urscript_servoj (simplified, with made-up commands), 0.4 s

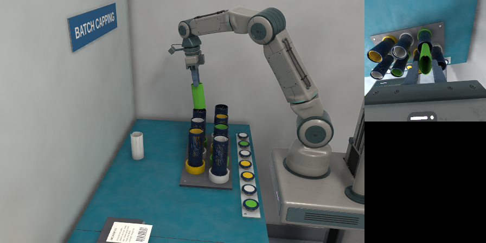R joints 8 26 -30 82 8 83 -34, 496 -253 313, -16 1 -99, -6 -100 0, 29. Torso joints 488. Base. Camera 369 1061 756, 13 -89 -43, -99 -14 0
servoj([0.1319, 0.4599, -0.5323, 1.4230, 0.1456, 1.4557, -0.5973])
rq_move(188)
set_torso([0.488])
set_base([0.000, 0.000, 0.0000])

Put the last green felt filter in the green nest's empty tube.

servoj([0.1321, 0.4712, -0.5264, 1.4447, 0.1532, 1.4195, -0.5963])
rq_move(196)
